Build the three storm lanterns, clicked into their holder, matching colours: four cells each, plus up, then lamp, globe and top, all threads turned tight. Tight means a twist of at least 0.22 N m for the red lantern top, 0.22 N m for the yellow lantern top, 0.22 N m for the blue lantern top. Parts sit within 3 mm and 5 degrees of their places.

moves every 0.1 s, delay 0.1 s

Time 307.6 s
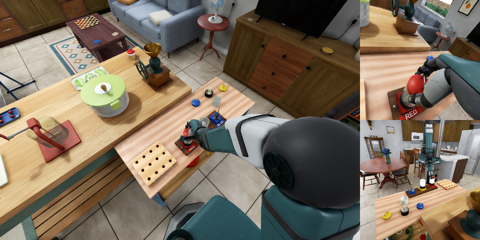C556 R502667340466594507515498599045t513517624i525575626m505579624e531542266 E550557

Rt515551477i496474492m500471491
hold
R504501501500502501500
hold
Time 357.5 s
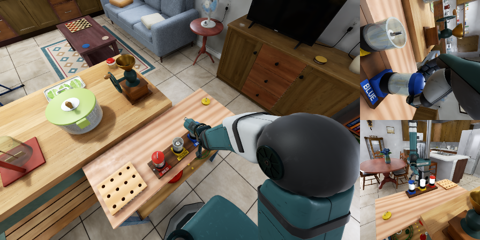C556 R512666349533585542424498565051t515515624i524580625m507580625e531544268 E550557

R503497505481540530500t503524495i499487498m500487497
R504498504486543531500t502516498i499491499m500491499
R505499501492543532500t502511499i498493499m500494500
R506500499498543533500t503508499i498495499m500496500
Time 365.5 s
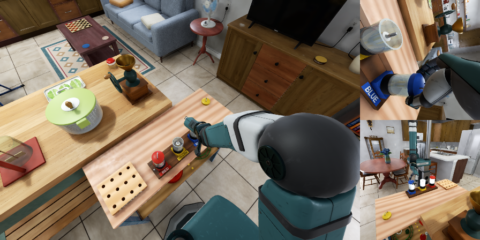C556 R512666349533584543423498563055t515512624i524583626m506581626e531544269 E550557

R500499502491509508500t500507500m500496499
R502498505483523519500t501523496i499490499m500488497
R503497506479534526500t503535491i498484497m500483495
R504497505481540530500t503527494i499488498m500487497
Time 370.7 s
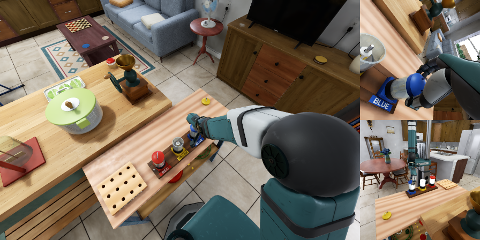C556 R512666349528592529434497575061t515509624i524585626m506585625e531544268 E550557

R499502497514484487500t500505500i500495500
R500501500503497498500t501513499i499494499m500495499
R501499502491509508500t502527495i499488498m500488497
R502497504482523518500t503535491i498484497m500484496
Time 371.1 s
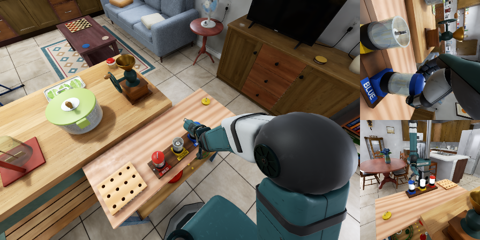C556 R512667349534581547420498560052t515513624i524580625m506580625e530545269 E550557

R502496505479534526500t503527494i498488498m500488497
R503497505481540530500t503520497i499489499m500489499
R504498504486543531500t502511499i499493500m500493500
R505499501492544532500t502505500i499497500m500497500
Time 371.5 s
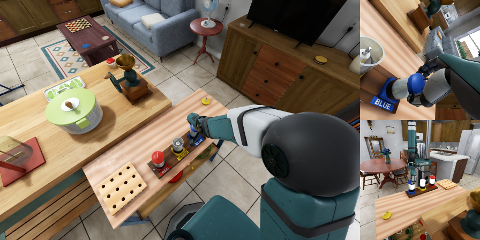C556 R512666349515598510456497590048t514516624i524578625m506579625e532544269 E550557

R506501499498543533500t502501500i499500500m500499500
R506502497504541535500t501501500i499501500
R506503496508537535500
R505503497509528529500t500501500i500499500m500499500
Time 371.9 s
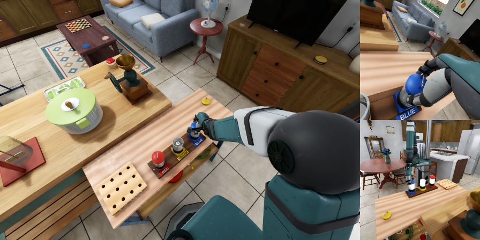C556 R512666349469595510521497598050t515514625i524579626m506579625e535544270 E550557

R504502498507516519500t500499500i501500500m500501500
R501501499501503503500t500497500i500502500m500503500
R499499501495491489500t500495500i500504500m500505500
R496497503492478476500t500495500i499506500
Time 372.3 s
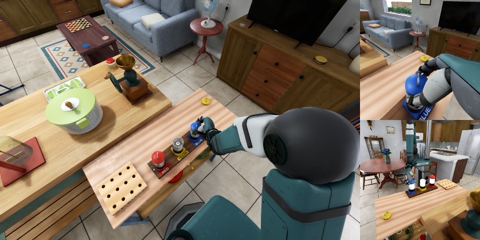C556 R513667349449582528546498589053t515512625i524580626m506581625e535546272 E550557

R495497504491466467500t500497500
R495497503495460464500t500499500i500502500
R495498501500458466500
R494499499505457468500i500499500
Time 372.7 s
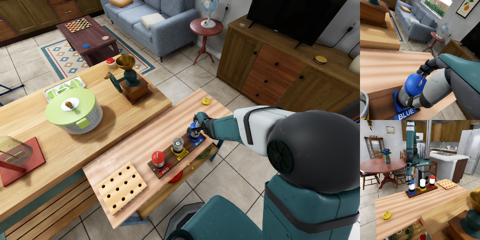C556 R512667350484599503501497600062t515508625i524586626m506584625e534544269 E550557

R494500497511457469500
R496502495517458470500
R496503494521462471500t500505500i500496500m500495500
R498502495520472478500
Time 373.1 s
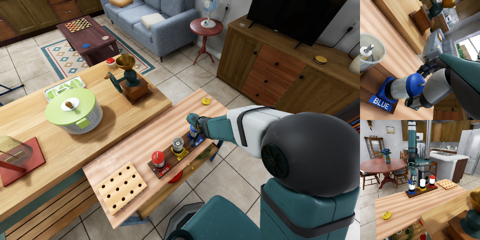C556 R512667349525594522439497579062t515508625i524585626m506585625e532544268 E550557

R499502496514484487500i500496500
R500501499502497498500t500504500m500498500
R500499502491509508500t501518497i499491499m500491498
R502497505483523519500t502532493i499485498m500485496
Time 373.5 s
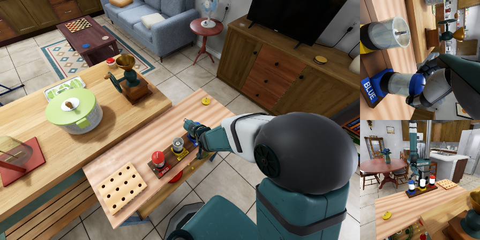C556 R512667349534581547420498560053t515513625i524581626m506580625e530545269 E550557

R503497506479534526500m499485496
R504497505481540530500t502521496i499491499m499489498
R505498503486543531500t503513498i499496499m499494499
R505499501492543532500t502504499i500500499m500498500
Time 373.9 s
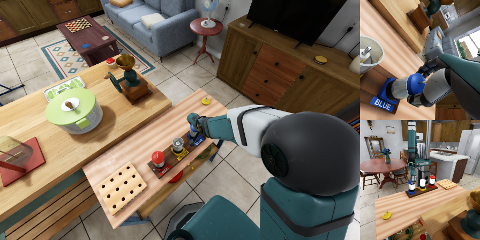C556 R512666349510599507464497593048t514515624i523578626m506579625e533544269 E550557

R505500499497543533500t502500500i500501500m500500501
R505501497503541535500t501497500i500502500m500501501
R506503496508538535500t501499500
R505503496509528529500t500501500i500499500m500499499
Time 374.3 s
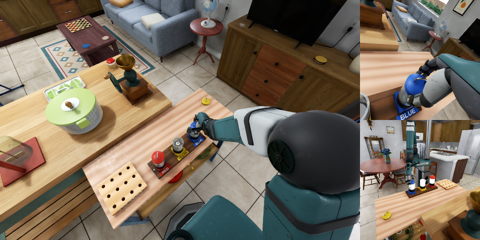C556 R512666349469595510521497598052t515513624i523580625m506581626e535544269 E550557

R503502497508517520500t500501500i500500499m500499499
R502501499505508510500t500498500i500502500m500502499
Rt500496500i500504500m500504500
Rt500497500
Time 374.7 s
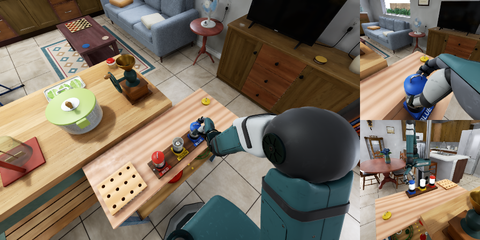C556 R513667349447579531549498587055t515512624i523581625m506581625e535547273 E550557

R500500500t500497500m500501500
Rt500499500
Rm500501500
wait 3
R499499501497495493500t501500500
R498498502493488485500
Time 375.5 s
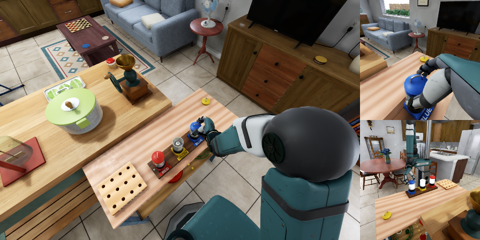C556 R513667349447579531548498588061t515509624i523584625m506585625e535546272 E550557

R496497503491477475500
R495497503491467467500
R494498503495461465500
R494499501500458466500
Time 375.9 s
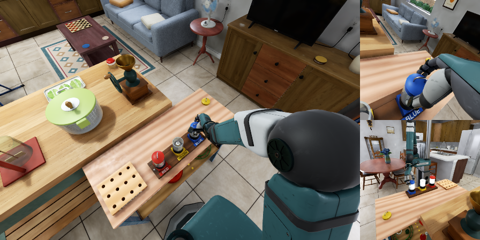C556 R512667350472596508517497598061t515509624i523584625m506585625e535544270 E550557

R494499499505457467500
R495500497511457469500
R496502495517458470500
R496503494521462471500t500506500i500495500m500495500
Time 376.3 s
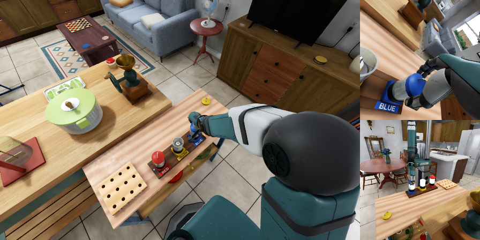C556 R512666349517598512453497588061t515509624i523584625m506585625e532544269 E550557

R497502495520472478500
R499502496514484487500m500495500
R500500499503497498500t500511499i500495500m500496500
R501499502491509508500t501524496i499489499m500491498
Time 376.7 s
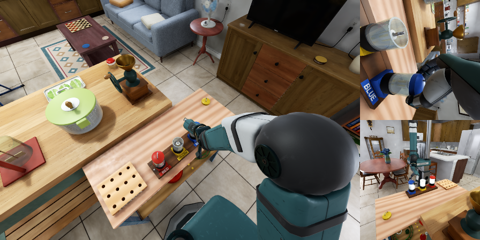C556 R512667349534580549420498559053t515513624i523580625m506580625e530545269 E550557

R502498505482523518500t502532493i499485498m500487497
R503497506478534526500t502523496i499489499m500490498
R503498505481540530500t503517498i499491499m500491499
R504499503486543531500t503508499i499495499m500495499
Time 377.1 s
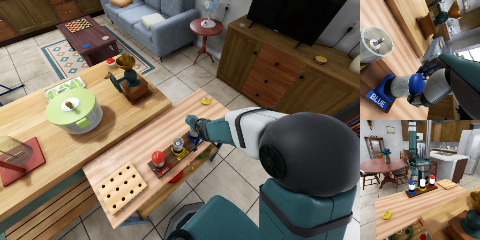C556 R512667349523595519442497582048t514516624i524578625m506580625e532544269 E550557

R505500501492543532500t503504500i499497500m500497500
R506501500498543533500t502503500i500498500m500498500
R506501498504541535500i500499500m500499500
R506502496508538535500t501503500
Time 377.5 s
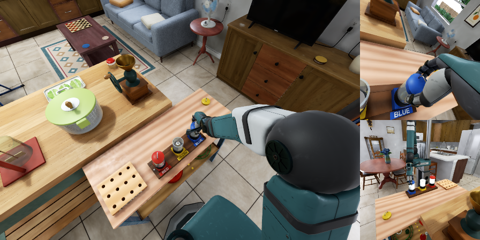C556 R512667349481598504505497600049t516514625i524578626m506579625e534544269 E550557

R506503496509528529500t500501500i499500500m500499500
R504502497507516519500t500499500i500501500m500501500
R501501500501503504500t500497500i500503500m500503500
R499499502496492490500t500495500i500505500m500505500
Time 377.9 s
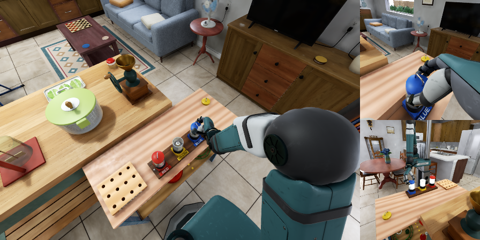C556 R513667349448581529547498588051t516514625i524579626m506580625e535546272 E550557

R497497503492479477500t500495500i500506500
R496497503491469469500i500504500m500502500
R495497503494464467500i500501500
R495498501498461468500
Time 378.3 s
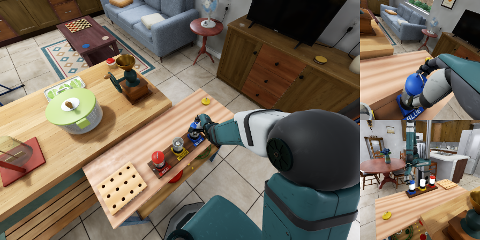C556 R512667349470595509519497598061t515509625i524585626m506585625e535544270 E550557

R494499499503460470500
R494500498508459471500
R496501496514460471500
R496502495517463473500t500505500i500496500m500495501
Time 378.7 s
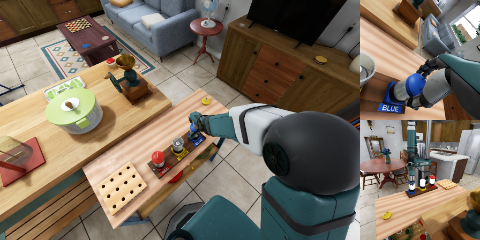C556 R512667349513599508459498591062t516508625i524585626m506585625e532544269 E550557

R497502495516473480500
R499501497511484488500i500496500m500496500
R500500500502497498500t500504500m500498499
R501499502493510507500t501519497i499491499m500491497
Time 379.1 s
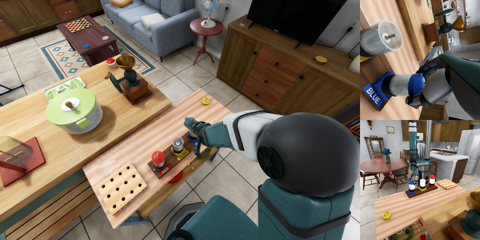C556 R512667349532586539425498566054t516512625i524581626m506581626e531544269 E550557

R502498504486523517500t502532493i498485498m500485496
R503498504483533524500m500485496
R504499504485539528500t502525495i499488498m499486497
R504499502489540529500t501516497i500492499m500490499
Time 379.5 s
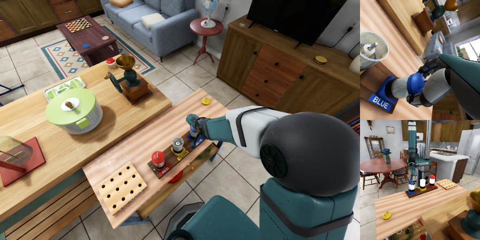C556 R512667349519597514449497586048t515516624i523578625m507579624e532544269 E550557

R504500500494540530500t501508499i500497499m500494500
R505501499499540531500t501505500i500499500m500496501
R505502497504539533500t502504500
R505503496508535533500t501503500i500499500m500497500
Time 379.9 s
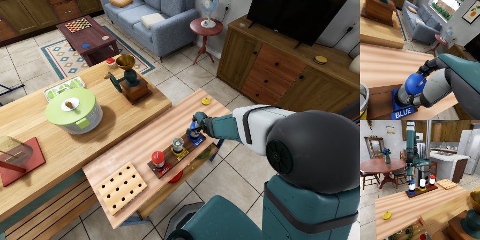C556 R512667349478597504508497600050t514514624i524578625m507580625e534544269 E550557

R505503496509525527500t500501500i500499500m500499500
R503502497508516519500t500499500i500501500m500501499
R502501499505507509500t500497500i500503500m500503500
R501500500502502503500t500495500i500505500m500505500
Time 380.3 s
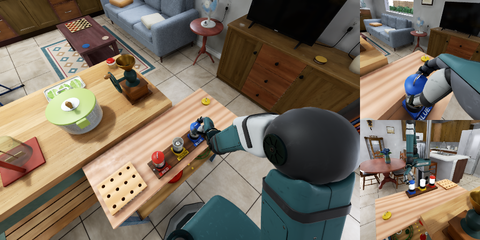C556 R513667349448580530547498588052t514513625i524579626m507580626e535546273 E550557

Ri500505500m500505500
Rm500502500
R500500500499499498500t501499500
R499499501496494492500t501500500
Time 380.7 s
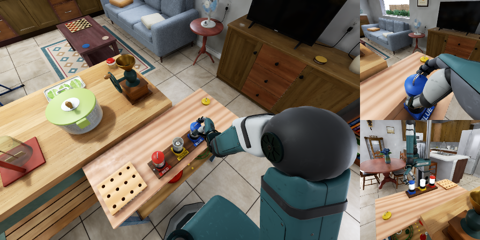C556 R513667349446578532549498587062t514508625i524585626m507585626e535547273 E550557

R498498502493487484500
R496497503491477475500
R495497503491468468500
R495497502495462466500
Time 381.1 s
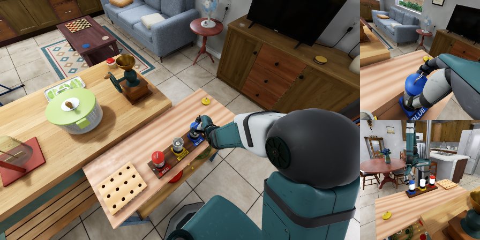C556 R512667349462591515530497595062t515508625i524585626m507585626e535545271 E550557

R495498501500459467500
R494499499505458469500
R495500498509460471500t500504500i500496500m500495500
R496501497510468477500
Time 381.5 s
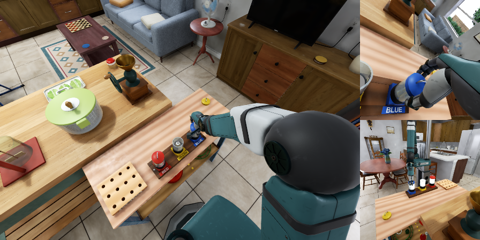C556 R512667349506600505469497595062t515508625i524585626m507585626e533544269 E550557

R497501497508479485500t500504500i500496500
R499500499502496498500t500504500m500497500
R501500502495513509500t501518498i499491499m499491498
R504499503490528520500t502531493i499485498m499485496
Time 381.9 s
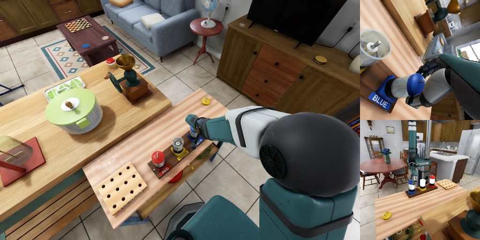C556 R512667349524595520441498581053t515512625i524581626m507580626e532544269 E550557

R505499502490538527500t502528494
R505500501493541530500t502522496i499488498m500488497
R506501500497541531500t501513498i499493499m500492499
R506502498503540533500t501505500i499498500m501496500
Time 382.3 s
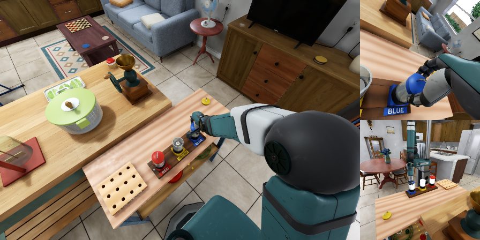C556 R512667349492600502489497599047t515516624i524578625m506578625e534544269 E550557

R505503496507537534500t501501500i499500500m501498500
R504503496509528529500t500501500i500499500m500499500
R503503497508517520500t500501500i500501500m499501500
R501501499502503503500t500499500i500503500m499503500
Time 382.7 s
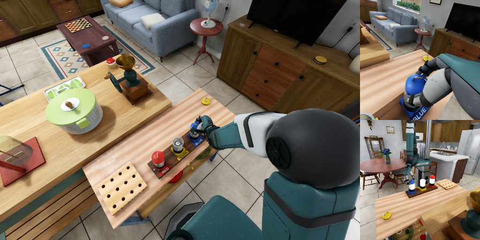C556 R513667349453585524542498591050t515513625i524578626m506579625e535545271 E550557

R499499501495490488500t500496500i500505500m500505500
R497497503492477475500t500494500i500506500m500507500
R495497504491467468500t500496500m501503500
R495497503495462467500i500502500
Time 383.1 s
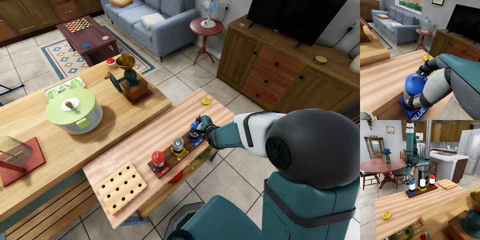C556 R512667349462591515530497595059t515510625i524583626m506584625e535545271 E550557

R495498501500459468500
R494499499505458469500i500499500
R494500497509460471500t501504500i500496500m500495500
R496501497510468477500
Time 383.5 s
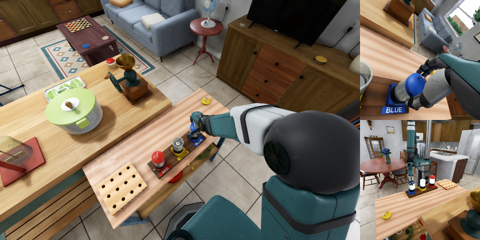C556 R512667349506600505469497595062t515508625i524585626m507585625e533544269 E550557

R498501497509479485500t500504500i500496500m500496500
R500500499502496498500t500500499i499500500m500499500
R501499502494513509500t501518498i499492499m500492498
R503499503490528520500t503536491i498483497m499483495
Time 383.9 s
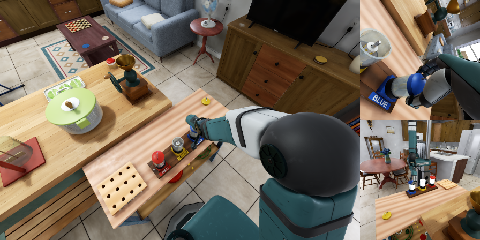C556 R512667349524595520441498581055t515511624i524581626m507581625e532544269 E550557

R504500502490537527500t504542488i498480496m499480494
R505500501493541530500t503533492i499485498m499484496
R506501500497541531500t503528494m500484497
R506502498503540533500t503520497i499490499m500488499
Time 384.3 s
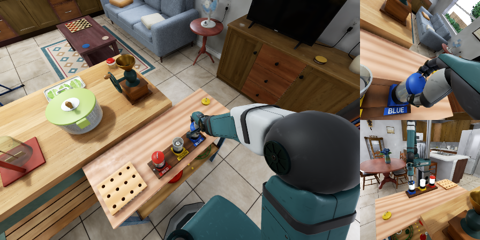C556 R512667349492600502489498599048t514516624i524578625m506579624e534544269 E550557

R505503497508537534500t502513498i499494499m500493499
R504503496510528529500t500505500i499499500m500498500
R503503497509518521500t499500500i500502500m500501500
R501502498506509511500t500498500i500503500m500503500
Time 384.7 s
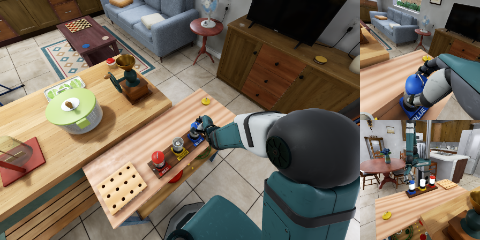C556 R513667349453585524542498591049t514514624i524578626m505579625e535545271 E550557

R500501499502503504500t500496500i500505500m500505500
Rt500493500i500507500m500508500
Rt501495500i499506500m501504501
Rt501498500i499502500m501501501
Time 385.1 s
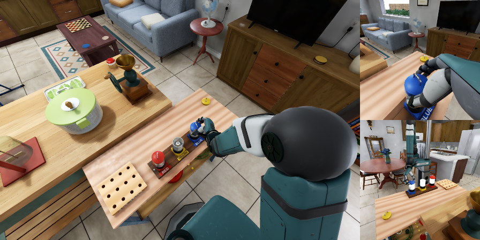C556 R513667349446578532549499587059t514510624i524584626m505584625e535547273 E550557

Rt501501500i500499500
R500499500500499499500i500501500
R499499501497495493500t500508500i500498500m500497499
R498498502493489486500t500501500m500499500
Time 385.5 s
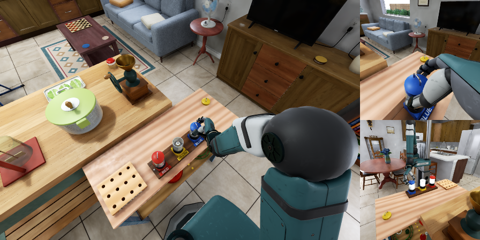C556 R513667349448580530548498588062t515509624i524586626m506585626e535547273 E550557

R497497503491478475500t500508500i500496500m500496500
R496497503491467468500t500497500i500499500m500501500
R495497503495462466500m500501500
R494498501499459467500t500495500i500501500
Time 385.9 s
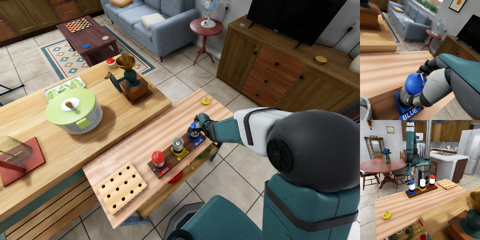C556 R512667349477597505510497599057t515512625i524583626m506583625e535544270 E550557

R494499499505457468500t500498500
R494500497510457469500
R496502496516459471500
R496502495520462472500t500506500i500495500m500494500
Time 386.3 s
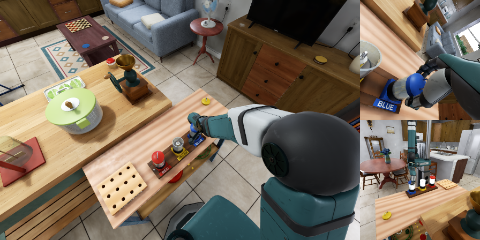C556 R512667349520597515448497585060t515509625i524584626m506584625e532544269 E550557

R498502495518472479500t500512500i500489500m500488500
R499502496514483486500t500512500i500489500m500488500
R499501498508492493500t500500499i500500499m500500499
Rt500520496i499492498m500492497
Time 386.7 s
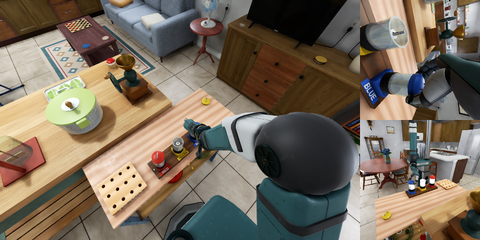C556 R512667349534581548420498560050t516513625i524578626m506577626e530545269 E550557

Rt502540488i498482495m499483493
R500500499500500500500t504552479i498473493m499475490
R499500500t504550480
R499500500500500501500t504551478i497471492m499473490
R498500500497503503500
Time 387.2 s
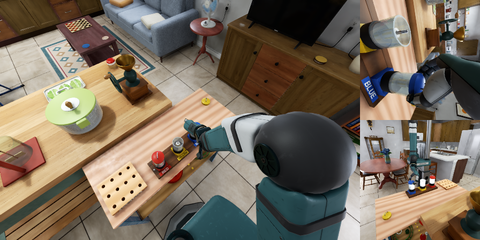C556 R512667349535580548420499560047t516516624i524578625m506578625e530545269 E550557

R498499501493507507500
R498498503488514512500
R499498503485521516500
R500498503485524518500
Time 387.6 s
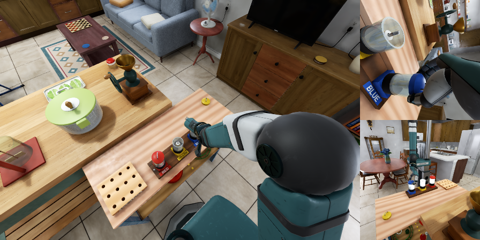C556 R512667349531588535427498569046t513516624i523577625m505577624e531544269 E550557

R502498503487526519500t510552478i498473493
R504498502489528519500
R505498501491528519500
R507499501493529520500t520552479i497476493m499471491
